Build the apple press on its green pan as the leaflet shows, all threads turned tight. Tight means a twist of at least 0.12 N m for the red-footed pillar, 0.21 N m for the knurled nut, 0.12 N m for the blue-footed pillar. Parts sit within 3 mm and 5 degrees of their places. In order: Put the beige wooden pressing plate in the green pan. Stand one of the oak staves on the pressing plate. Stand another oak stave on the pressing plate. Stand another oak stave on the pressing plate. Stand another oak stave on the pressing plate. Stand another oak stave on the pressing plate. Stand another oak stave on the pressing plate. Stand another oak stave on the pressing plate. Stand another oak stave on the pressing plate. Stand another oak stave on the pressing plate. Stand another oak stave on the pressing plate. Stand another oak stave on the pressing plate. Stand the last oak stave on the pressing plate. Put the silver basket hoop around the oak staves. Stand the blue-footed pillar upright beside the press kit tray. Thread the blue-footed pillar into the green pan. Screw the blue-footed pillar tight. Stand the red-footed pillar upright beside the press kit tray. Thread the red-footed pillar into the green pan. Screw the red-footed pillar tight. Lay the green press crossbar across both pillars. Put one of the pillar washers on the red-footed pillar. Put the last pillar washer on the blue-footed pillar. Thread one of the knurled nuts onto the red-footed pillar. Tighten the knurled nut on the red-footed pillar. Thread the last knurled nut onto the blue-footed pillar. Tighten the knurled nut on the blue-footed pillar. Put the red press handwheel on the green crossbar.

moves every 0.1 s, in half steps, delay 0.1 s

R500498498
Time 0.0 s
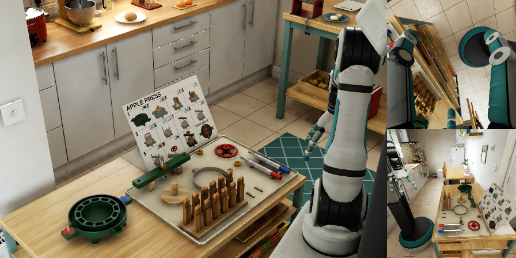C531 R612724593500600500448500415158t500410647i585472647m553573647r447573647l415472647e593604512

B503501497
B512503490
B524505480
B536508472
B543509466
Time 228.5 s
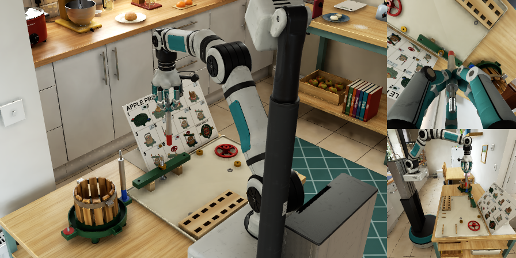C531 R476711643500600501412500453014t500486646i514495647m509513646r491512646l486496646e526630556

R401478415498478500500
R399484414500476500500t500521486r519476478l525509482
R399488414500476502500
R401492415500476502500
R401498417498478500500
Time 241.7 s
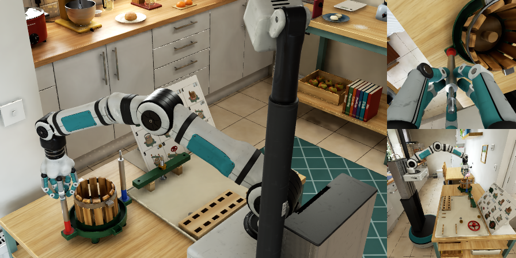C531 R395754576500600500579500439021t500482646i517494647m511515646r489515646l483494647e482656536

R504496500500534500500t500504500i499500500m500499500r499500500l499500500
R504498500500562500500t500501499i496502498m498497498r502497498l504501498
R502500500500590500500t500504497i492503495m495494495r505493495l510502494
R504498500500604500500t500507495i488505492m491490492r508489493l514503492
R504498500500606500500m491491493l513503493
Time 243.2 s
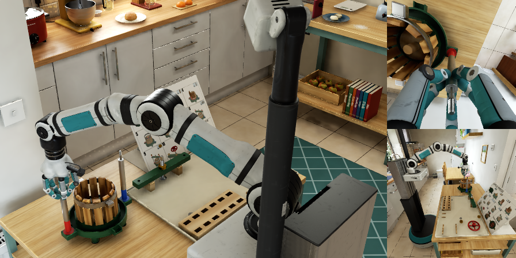C531 R395754576500600500400500498015t500485646i514495646m510512646r491513646l485495646e482656536

R502496502500608502500
R504496502500608500500m491493494
R504496502500606500500
R504496502500606500500
R504496502500608500500
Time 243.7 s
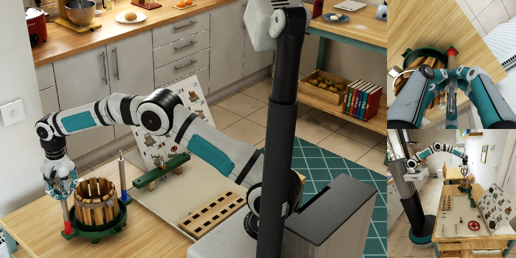C531 R395754576500600500445500583015t500485646i514495646m510512646r491513646l485495646e482656536

R504496502500608500500
R504496500500608500500
R504496500500606500500
R504496500502606500500
R504496500502608500500
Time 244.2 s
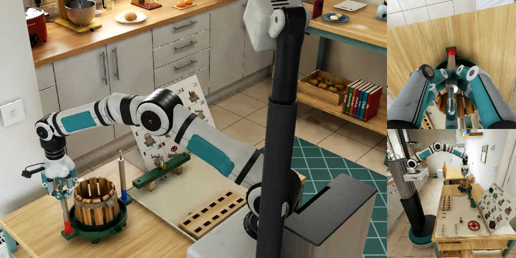C531 R395754576500600500540500592015t500485646i514495646m509512646r491513646l485495646e482656536

R504496500500608502500
R504496502500606502500
R504496500500606500500
R504496500500608500500
R504496500500588500500
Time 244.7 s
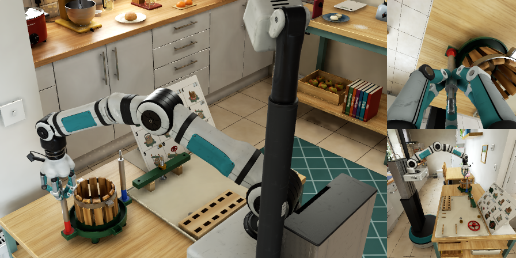C531 R395755576500600500599500516016t500485646i514495646m509512646r490513646l485495646e482656536

R504496500500546500500
hold
hold
R504496500500496500500t500505498i491505495m493494496r506493496l510503495
R504496500500494500500t500502499i496502498m497498498r502497498l504501498
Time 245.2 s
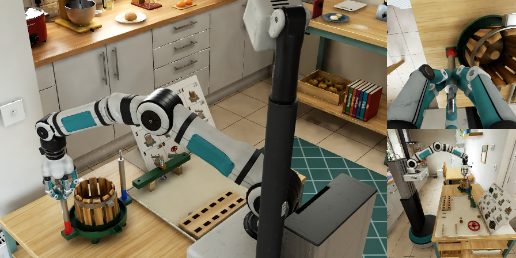C531 R395755577500600500597500475016t500485645i514495646m509513646r490513646l485495646e482656536

R504496500500488500500t500499500i500499500m501500500r500500499l499500500
R504496500500476500500i501499500r500501500
R504498500500446500500t500499500m501500500r500501500
R504498498500414500500i501500500m501501500l500500499
R504498498500398500500t500498500i502499500m501502500r499502500l498500500
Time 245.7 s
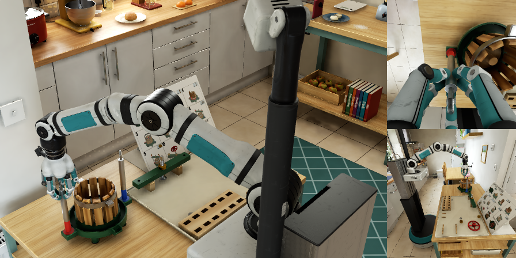C531 R395754577500600500600500498019t500483646i515494647m510513646r489515646l483494647e482656536

R504498500500396502500t500498499l498500499
R504498500500396502500r500501500
R504496500500396500500t500499500i503499500m501501500r500501500l498500500
R502498500500396500500t500499501i503500500m501501500
R502498500500396500500t500499501m501501500r499501500
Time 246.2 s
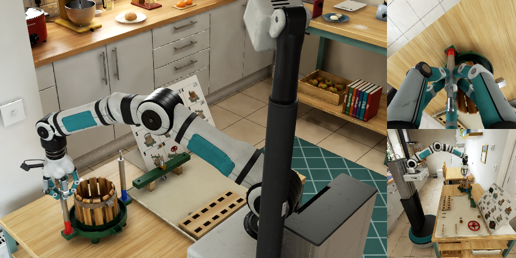C531 R395754577500600500559500581023t500481645i518493647m511515646r489516646l481494646e482655536

R504498500500396500500t500499501
R504496498500396500500m500501500
R504496498500398500500
R502498500500398500500
R504498500500396500500
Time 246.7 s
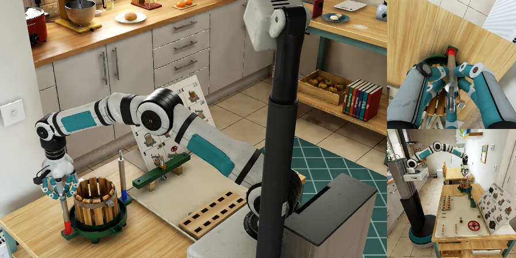C531 R395754576500600500467500594026t500479647i520494647m512517646r488517646l480494646e482656536

R504498500500396500500
R504496500500396500500
R504498500500396500500
R502498500500396500500
R502498500500396500500
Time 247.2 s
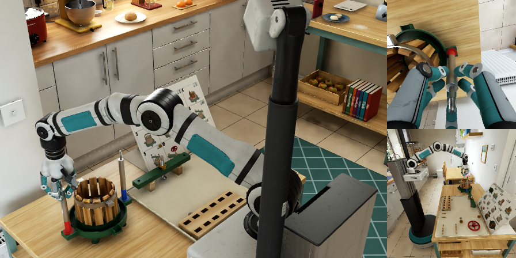C531 R395754577500600500403500526026t500479647i520494647m512517646r488517646l480494646e482656536

R504498498500396500500
R504498498500396500500
R504496500500398500500
R504496500500398500500
R504498500500396500500
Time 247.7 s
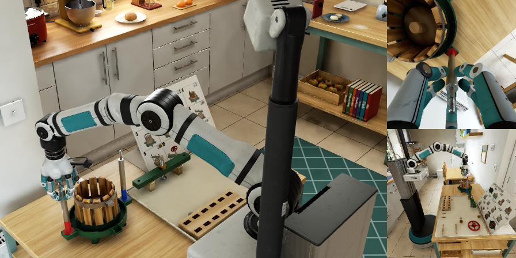C531 R395754577500600500424500435026t500479647i520494647m512517646r488517646l480494646e482656536

R504498500500396502500
R502498500500396502500
R502496500500396500500
R504498498500396500500
R504498498500396500500
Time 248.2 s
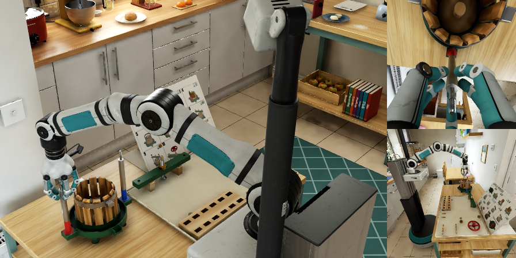C531 R395754577500600500511500401026t500479647i520494647m512517646r488517646l480494646e482656536

R504496500500396500500
R504496500500406500500
R504498500500444502500
hold
R504498500500498500500
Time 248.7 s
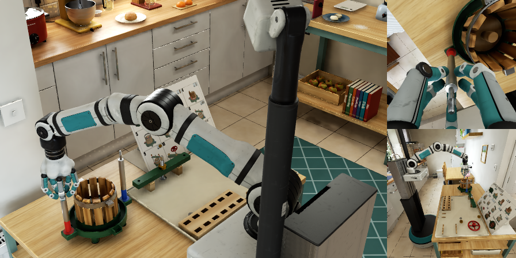C531 R395754576500600500580500440026t500479647i520494647m512517646r488517646l480494646e482656536

hold
hold
R502496500500502500500t500502500i498501500m499499500r501499500l502500500
R504496500500506500500t500505500i495502500m498496500r502497500l504501500
R504498498500508500500t500505500l504501500
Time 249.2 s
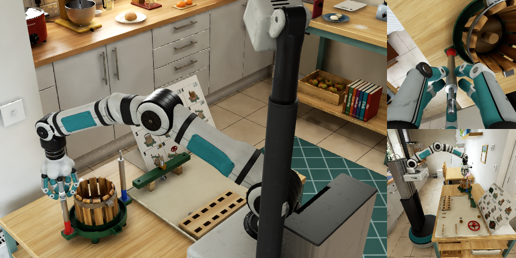C531 R395754577500600500581500441025t500480647i520494647m512517646r488517646l481494646e482656536

R504498498500510502500t500505500i495502500m497496500r502496500l505501500
R504498500500520502500t500502500i494501500m497496500r502496500l505502500
R504498500500534500500t500500499i499500499m500501500r501498500l500500499
R504498500500562500500t500505497i495502496m497496497r503496497l505501497
R502500500500590500500t500508496i491504494m494493495r505493495l510502494
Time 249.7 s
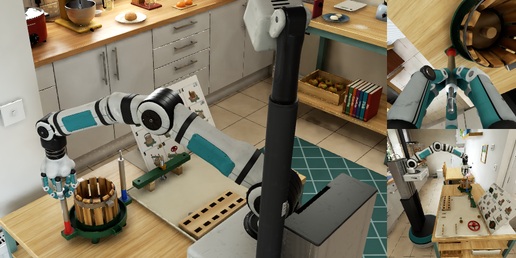C531 R395754577500600500569500428018t500484647i515495648m510513647r490514647l483495648e482655536

R502498500500604500500t500510495i487505493m492490493r507490493l513503493
R504496500500606500500i488505493
R504496500500608500500m492490493
R502496500500608500500r506490494
R502496500500608500500t500508496l512502494
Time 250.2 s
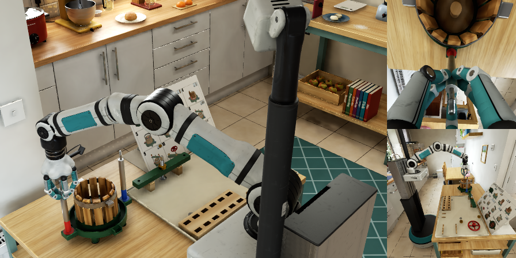C531 R395755577500600500484500401016t500485646i514495646m510513646r491514646l485496646e482656536

R502496500500606500500
R502496500500606500500
R502496500500608500500
R502496500500608502500
R502496500500606502500
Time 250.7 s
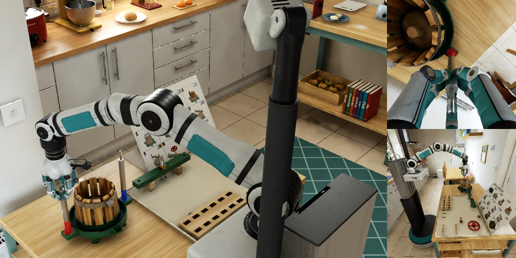C531 R395755576500600500408500460016t500485646i514495646m510512646r491514646l485496646e482656536

R502496502500606500500i489506494r505489494l512502494
R502496502500608500500
R502496502500608500500
R504496502500608502500
R504496502500608502500
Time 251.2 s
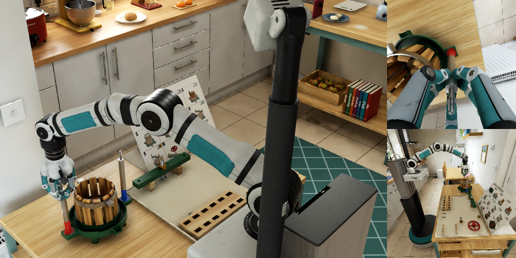C531 R395755576500600500417500555015t500485647i514495647m510512646r491513646l485495646e482656536

R504496502500606500500
R504496502500606500500
R504496502500608500500
R504496502500608500500
R504496502500606500500
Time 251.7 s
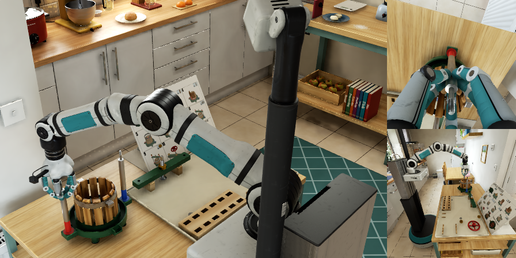C531 R395755576500600500502500600015t500485647i514495647m510512646r491513646l485495646e482656536

R504496500502606500500
R504496500502608500500
R504496500500608500500
R504496500500608500500
R504498500500606500500
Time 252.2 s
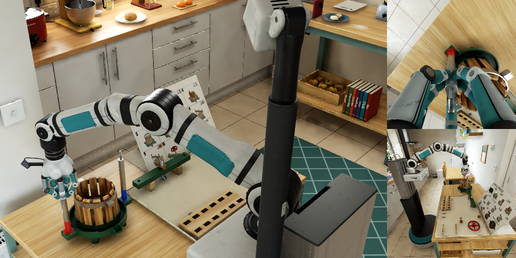C531 R395755576500600500585500553015t500485647i514495647m509512646r490513646l485495646e482656536

R504498500500606500500
R504496500500588500500
R504496500500546500500
hold
hold
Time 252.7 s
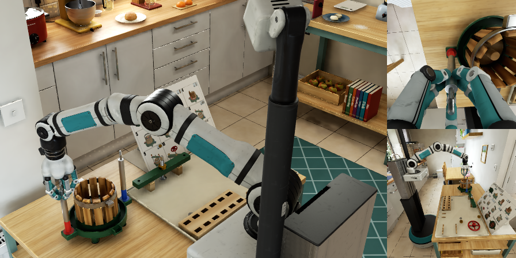C531 R395755577500600500597500476015t500485646i514496647m509512646r490513646l485495646e482656536

R504496500502498500500t500507497i491505495m494493495r505492495l510501495
R504496500502494500500t500503499i497502498m498497498r502497498l504501498
R504496500500488500500t500499500i501500500m501500500r500501500l499500500
R504498500500476500500
R504498500500444500500m501500500r500500499
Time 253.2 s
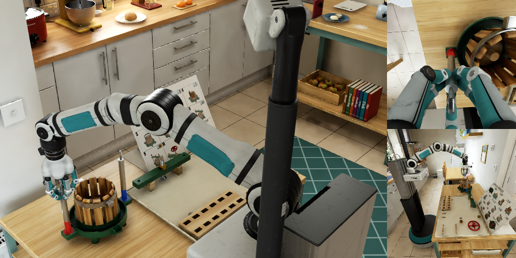C531 R395755577500600500598500480018t500484647i515496647m510513646r489514647l484495647e482656536

R504498498500414500500t500499500i501499500m500501500r500500499l500500499
R504498498500400500500t500497500i503499500m501502500r499502500l498500500
R504498500500396500500t500496499i504498499m502503499r498503500l496499499
R504498500500396500500i503499500l497499500
R504498500500396500500t500498500i503499500m501502500r499501500
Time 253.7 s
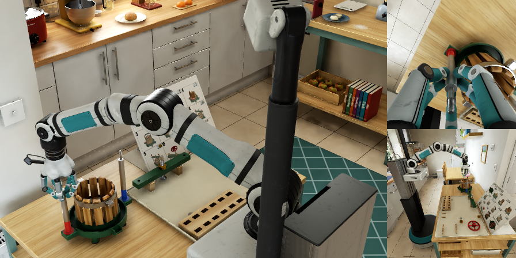C531 R395755577500600500585500553023t500481647i518495647m511515646r488516646l481494647e482656536

R502496500500396500500
R502496500500396500500i501500500
R504498498500396500500
R504498498500396500500
R504498500500398500500
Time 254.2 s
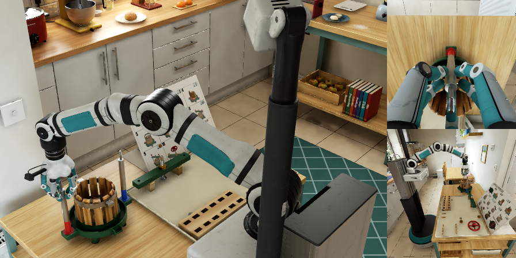C531 R395755577500600501504499600026t500479647i520494647m512517646r487517646l480493647e482656536

R504498500500398500500
R504498500500396500500
R502496500500396500500
R504498500500396500500
R504498500500396500500
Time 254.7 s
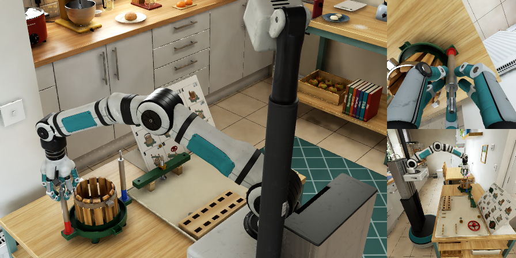C531 R395755577500600500420499560026t500479647i520494647m512517646r487517646l480493647e482655536

R504498500500396500500
R502498500500396500500
R502498500500396500500
R504496498500396500500
R504496498500396500500
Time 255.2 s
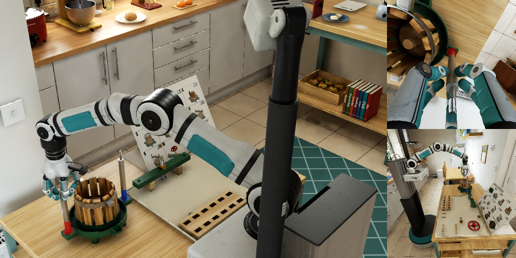C531 R395755577500600500405500468026t500479647i520494647m512517646r487517646l480493647e482656536

R504496500502398500500
R504498500502398500500
R502498500500396500500
R502498500500396500500
R504498500500396500500
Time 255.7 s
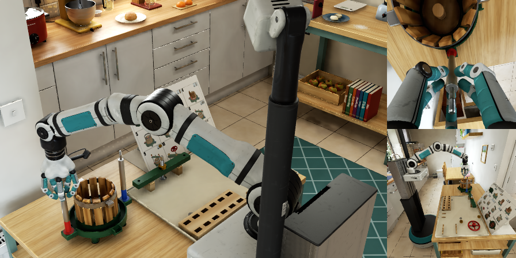C531 R395755577500600500472500404026t500479647i520494647m512517646r487517646l480493647e482656536

R504496498500396500500
R504496498500396500500
R504498500500396502500
R504498500500406502500
R504496500500444500500
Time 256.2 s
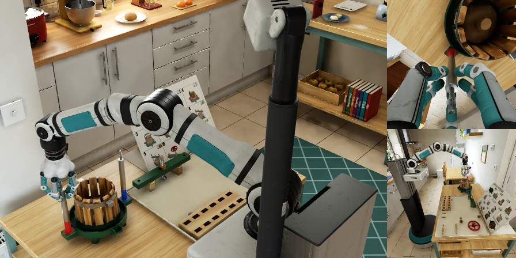C531 R395755576500600500564500423026t500479647i520494647m512517646r487517646l480493647e482656536

hold
R502498500500498500500
hold
R504498500t500502500i498500500m500499500r501499500l502501500
R504498500500502500500t500505500i495501500m498497500r503497500l505502500
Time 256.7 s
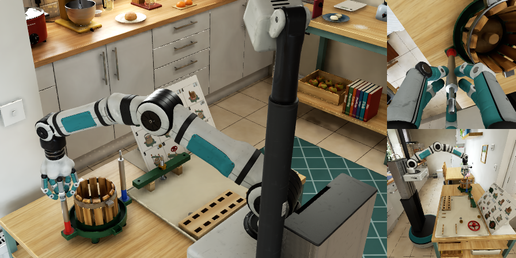C531 R395755577500600500581500441026t500479647i520494647m512517646r487517646l480493647e482656536

R504498500500506500500t500505500
R504498498500508500500t500505500i495502500m498497500r503496500l505502500
R504498498500512500500t500505500i495502500m497497500r503496500l505502500
R504498500500520502500t500501500i497501500m497497501r499500500l500500499
R504498500500536502500t500503498i496501498m498498499r502497498l504501498
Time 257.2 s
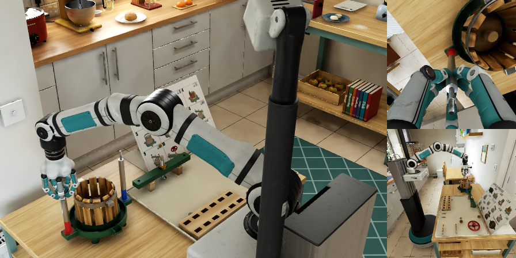C531 R395755576500600500577500437018t500484647i515495647m510514647r490514647l484495648e482656536

R504498500500566500500t500506496i492503495m496494495r505492495l509502495
R502498500500592500500t500508496i491504494m495493494r506491495l511503494
R502498500500604500500
R504496500500608500500t500508496i490504494m493492494r506490494l512503494
R504496500500608500500t500508495i488504493m492491493r506489493l513503493
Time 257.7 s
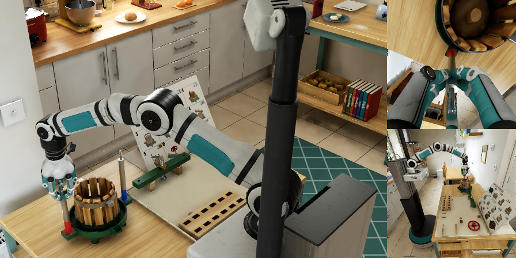C531 R395755577500600500522500403016t500485647i514495647m510513646r491514647l485495646e482656536

R502496500500606500500r506488493
R502496500500606500500
R502496500500608500500i488505493
R502496500500608502500m493491494
R502496500500608502500
